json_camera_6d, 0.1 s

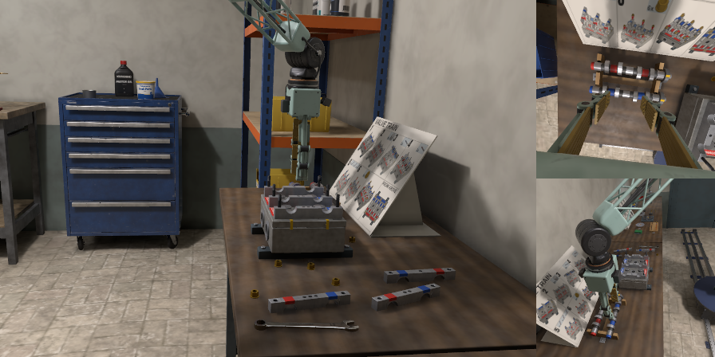R 93 -28 1459, -3 97 23, 12 23 -96, 77. Base. Camera 427, 3 -97 -23
{"arm": {"position": [0.093, -0.028, 1.459], "rotation": [0.992, 0.003, 0.128, 0.124, 0.232, -0.965], "gripper": 0.077}, "base": [0.000, 0.000, 0.000]}

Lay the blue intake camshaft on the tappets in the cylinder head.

{"arm": {"position": [0.093, -0.020, 1.461], "rotation": [0.991, 0.001, 0.136, 0.133, 0.232, -0.964], "gripper": 0.077}, "base": [0.000, 0.000, 0.000]}
